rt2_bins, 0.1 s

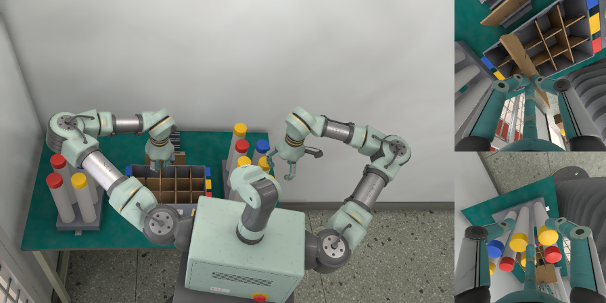R 402 -120 1081, 0 0 -100, -79 61 0, 58, tips 0 -37 147, 32 18 147, -32 19 147. L 386 298 988, 0 -1 -100, 19 -98 0, 0, tips 0 8 146, 6 -4 146, -5 -4 146. Base. Camera -455 118 2264, 60 -3 -80, 11 -99 12

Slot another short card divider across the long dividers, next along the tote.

0 128 128 128 128 128 128 151 128 128 128 128 128 128 128 128 128 128 128 124 128 128 128 219 128 128 128 128 128 128 128 128 128 128 128 128
